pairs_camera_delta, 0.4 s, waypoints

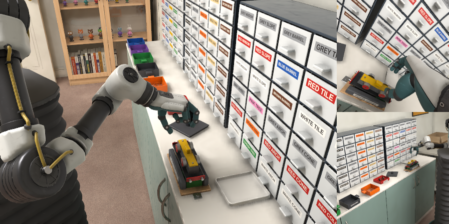R 36 40 871, 28 82 51, 94 -34 3, 51, tips 15 14 124, 23 80 125, 6 80 125, -10 41 63, -22 39 58. Base. Camera 646, -2 -87 -49

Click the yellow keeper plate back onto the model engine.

position x=-7 y=-13 z=-10 rotation rx=+0.4 ry=+1.3 rz=-2.9 thumb thumb_x=+0 thumb_y=+0 thumb_z=+0 index index_x=+1 index_y=+0 index_z=+0 middle middle_x=+0 middle_y=-1 middle_z=+0 ring ring_x=+0 ring_y=+0 ring_z=+2 little little_x=+0 little_y=+0 little_z=+1 | base forward=+0 left=+0 turn_left=+0.0
